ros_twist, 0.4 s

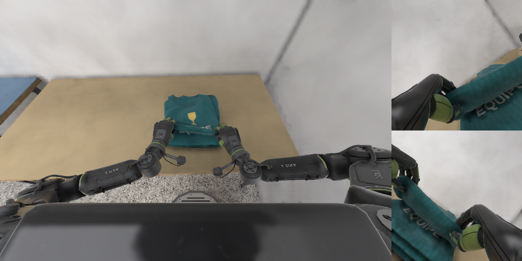R 398 -98 116, 61 24 -76, 74 18 65, 0, tips 21 46 121, 19 64 126, 4 59 125, -13 55 122, -27 57 109. L 429 102 120, 63 -14 -76, -76 8 -64, 6, tips 15 -41 122, 22 -62 126, 4 -62 125, -12 -58 122, -27 -58 109. Base. Head 0 57. Camera 92 0 627, 54 0 -84, 0 -100 0

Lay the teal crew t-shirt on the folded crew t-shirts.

right_twist: {linear: {x: -0.023, y: -0.002, z: -0.022}, angular: {x: 0.03, y: -0.08, z: 0.00}}
right_gripper: {position: 0.000}
right_thumb: {thumb_x: 0.000, thumb_y: 0.000, thumb_z: 0.000}
right_index: {index_x: 0.000, index_y: 0.000, index_z: 0.000}
right_middle: {middle_x: 0.000, middle_y: 0.000, middle_z: 0.000}
right_ring: {ring_x: 0.000, ring_y: 0.000, ring_z: 0.000}
right_little: {little_x: 0.000, little_y: 0.000, little_z: 0.000}
left_twist: {linear: {x: -0.029, y: -0.001, z: -0.025}, angular: {x: 0.00, y: -0.09, z: 0.00}}
left_gripper: {position: 0.000}
left_thumb: {thumb_x: 0.000, thumb_y: 0.000, thumb_z: 0.000}
left_index: {index_x: 0.000, index_y: 0.000, index_z: 0.000}
left_middle: {middle_x: 0.000, middle_y: 0.000, middle_z: 0.000}
left_ring: {ring_x: 0.000, ring_y: 0.000, ring_z: 0.000}
left_little: {little_x: 0.000, little_y: 0.000, little_z: 0.000}
cmd_vel: {linear: {x: 0.000, y: 0.000}, angular: {z: 0.000}}
head: {pan: 0.00, tilt: 0.00}
